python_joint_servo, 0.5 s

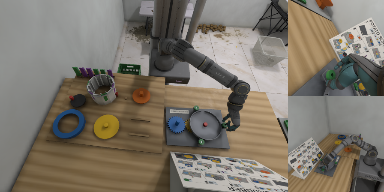R joints -6 51 58 78 -82 62 65, 529 324 904, 4 -15 -99, 98 21 1, 24, tips 13 14 105, 12 64 105, 5 37 62. Torso joints 479. Base. Camera 830 -87 1621, -53 -4 -85, -8 100 0
arm.servo_j([-0.100, 0.888, 1.006, 1.358, -1.434, 1.077, 1.135])
arm.gripper.move(0.024)
arm.move_thumb(0.013, 0.014, 0.105)
arm.move_index(0.012, 0.064, 0.105)
arm.move_middle(0.005, 0.037, 0.062)
torso.move(0.479)
base.move(0.000, 0.000, 0.000)

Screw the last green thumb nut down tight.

arm.servo_j([-0.194, 0.990, 0.977, 1.139, -1.425, 1.106, 1.020])
arm.gripper.move(0.018)
arm.move_thumb(0.013, 0.016, 0.104)
